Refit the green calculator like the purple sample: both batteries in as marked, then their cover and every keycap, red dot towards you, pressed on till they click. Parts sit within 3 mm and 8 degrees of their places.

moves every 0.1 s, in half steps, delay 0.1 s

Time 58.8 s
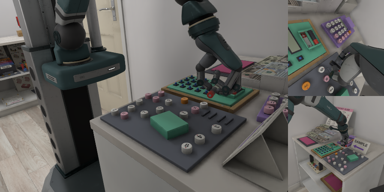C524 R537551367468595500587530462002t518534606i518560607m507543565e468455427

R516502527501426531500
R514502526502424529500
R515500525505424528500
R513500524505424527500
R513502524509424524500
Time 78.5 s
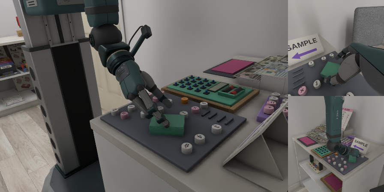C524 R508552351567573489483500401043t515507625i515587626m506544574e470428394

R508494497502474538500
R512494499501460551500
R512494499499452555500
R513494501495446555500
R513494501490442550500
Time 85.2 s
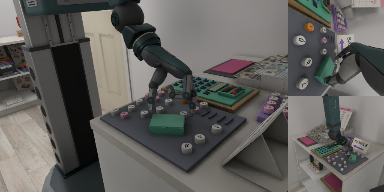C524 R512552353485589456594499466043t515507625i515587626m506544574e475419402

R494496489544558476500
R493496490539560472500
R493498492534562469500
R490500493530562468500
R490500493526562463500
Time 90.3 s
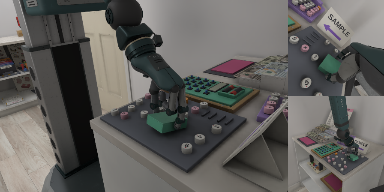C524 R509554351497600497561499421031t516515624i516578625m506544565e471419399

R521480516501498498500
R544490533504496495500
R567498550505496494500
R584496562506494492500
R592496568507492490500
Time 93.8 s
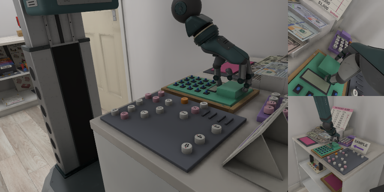C524 R556553386512598512570500429037t516511624i515582625m506543574e493424419

Ri500495500
Rt500504500i500495500
Rt500509500i500491500
R499498502t500511500i500495500
Rt500505500i500495500
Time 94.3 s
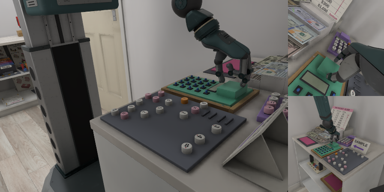C524 R556551387513598512570500429020t515521625i515571626m506543574e493421420

Rt500504500i500496500
Rt500501500i500497500
Rt500506499i500493499m500500498
R500502500t500502499i500498499m500500501
R500508500t500506499i500494499m500500499
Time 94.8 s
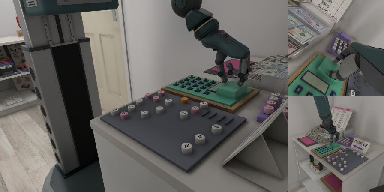C524 R556551387513598512570500429013t515527624i515566625m506543573e493421420

R500514500t500499500i500502500m500501502
R500518500
R500522500t500498501
Rt500497501i499504501
Rt500498501
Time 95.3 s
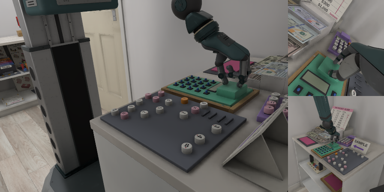C524 R556552387513598512570500429012t515528624i516566625m506544574e493423420

Rt500502500i500497500m500500498
Rt501505499i501495499m500500497
hold
Rm500500497
R500518500t500504500
R501504498t500502500i499501500m500500499
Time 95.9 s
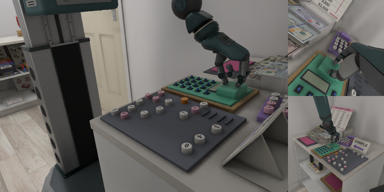C524 R556552387512598512570500429009t515529623i516562624m507544571e493423420

R496490498t500497501i499505501m500500504
R479488493500508496500i499506501m500500502
R451490486503516493500m500500502
R417496475506528487500m500500501
R390500467507538484500
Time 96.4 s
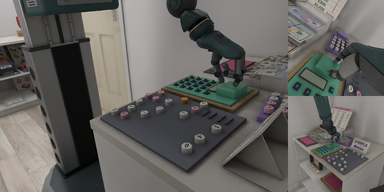C524 R552550385515598513566499425013t515527624i515567625m507544573e491420419

R372500463508544482500
R368500462508546482500
R366500461508548482500
R366500461509550480500
R367500463507550479500
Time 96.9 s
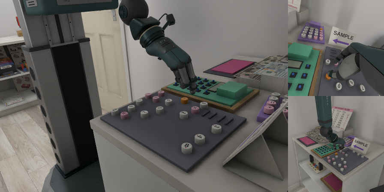C524 R518550376537592509529498404014t515526624i515567625m507544574e477416405

R375504465506548481500
R409516474504534486500
R446528484502520492500
R476522491
hold
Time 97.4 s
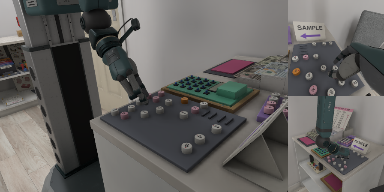C524 R496553369550586499498500400014t515526624i515567625m507544574e469421396

R496502498500500500500
hold
R499502497
R500508487500502500500
R501518478
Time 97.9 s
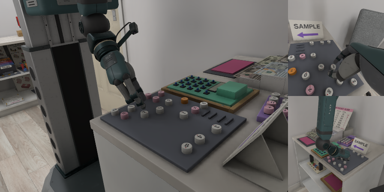C524 R495553369550587498497500400014t515526624i515567625m507544574e468422395

R502526481500502500500
R500528491t500504500i500497500
R499518497
Rt500504500
Rt500504500i500497500
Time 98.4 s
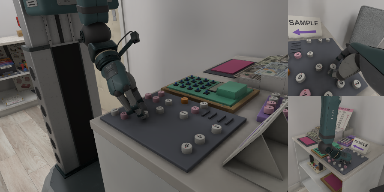C524 R496559366550586498496500400010t515529624i515565625m507544574e469427393

Ri500497500
Rt500503500
Rt500499500i500501500
Rt500503499i500497499m500500499
Rt500507498i501493498m500500497
Rt500509497i501491497
R500496500i501492498m500500497
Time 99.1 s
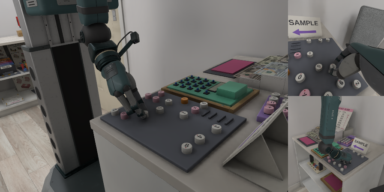C524 R495559366550586498496500400006t515532624i515562625m507544572e469427393

R500478500t501509498i501492498m500500497
R505456504500498500500m500500497
R532452526500490500500t501508498m500500497
R565464550500480500500m500500497
R590482568500472500500
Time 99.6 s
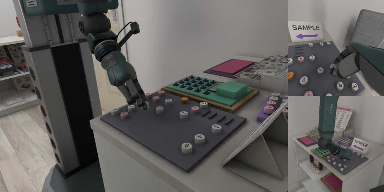C524 R499551369550586500501500400005t515533624i515562625m507544568e471419399

R601492577500470500500m500500497
R606498581500468500500
R607500584500468500500m500500497
R609500585500468500500
R607500584501470498500
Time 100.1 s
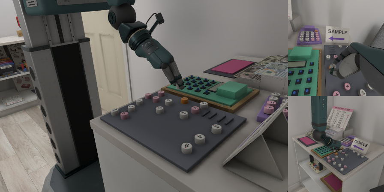C524 R525549389548587513528499404005t515533624i515562625m507544564e486418414

R605500583501472498500
R600502579502474501500
R577510562502480501500
R546518539501488498500
R520514518
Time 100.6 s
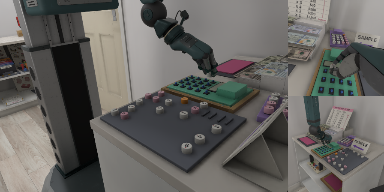C524 R548551407543587524548500412005t515533624i515562625m507544563e496421426

hold
hold
hold
R500514500
R500524500t501506498i501494498m500501500
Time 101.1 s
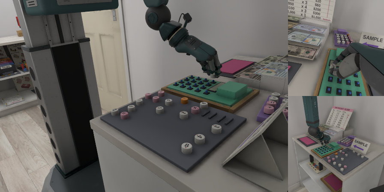C524 R549552408544586524549500413005t515533624i515562625m507544563e497422426

R500520500t500502500i500498500m500501500
Rt500499500i500501500m500499500
Rt500497500i500503500m500499500
hold
hold
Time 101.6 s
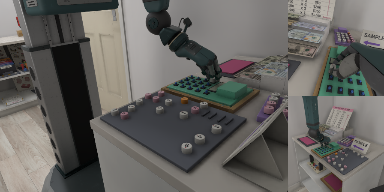C524 R549555409544586524549500413008t515531624i515564625m507544563e497425426

R500498500t500498500m500500503
R500482500t500498500m500500506
R497466497t500497500i500501500m499498507
R483472479500506500500m499500505
R467488456500512500500i500501500
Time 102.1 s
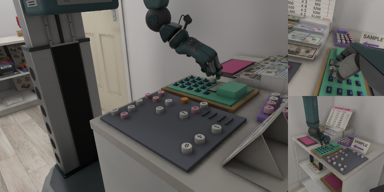C524 R549551408544586524548500412011t515528624i515566625m507543569e495420425

R446496425500520500500m500500502
R429498401500526500500m500500502
R416498389500530500500m500500502
R414498386500530500500m500500502
R416496387499530502500m500500502
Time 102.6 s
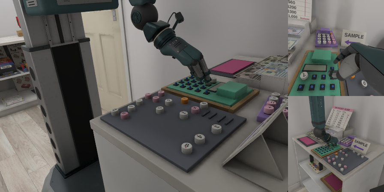C524 R535550389548586516532500405013t515527624i515567625m506543572e488419415

R418498390499528502500m500501502
R436512418500522500500
R462524449500514500500
R482520476
R492508490
